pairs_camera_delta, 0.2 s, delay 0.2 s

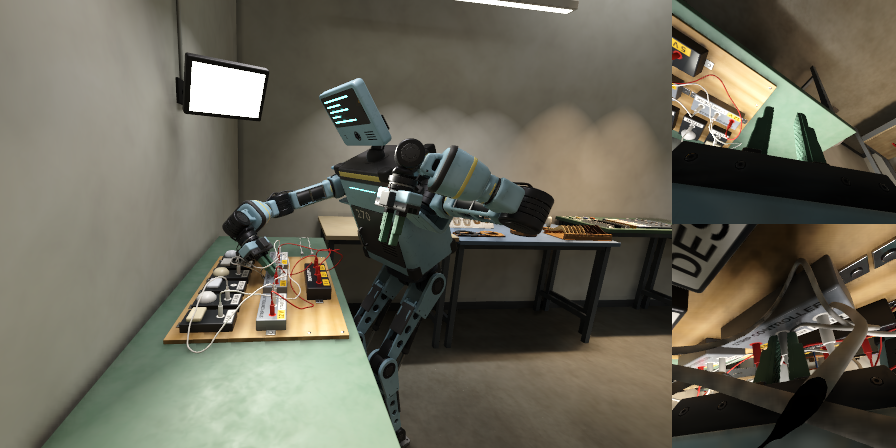R -206 158 1095, 64 76 -12, 38 -17 91, 11. L 129 37 808, -22 97 10, 53 20 -83, 27. Base. Camera 443, 5 -98 -21

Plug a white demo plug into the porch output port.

R: position x=-1 y=+1 z=+0 rotation rx=+0.5 ry=+0.0 rz=+0.9 grip=-11 | L: position x=-1 y=+1 z=-1 rotation rx=+0.1 ry=+0.0 rz=-0.1 | base forward=+0 left=+0 turn_left=+0.0
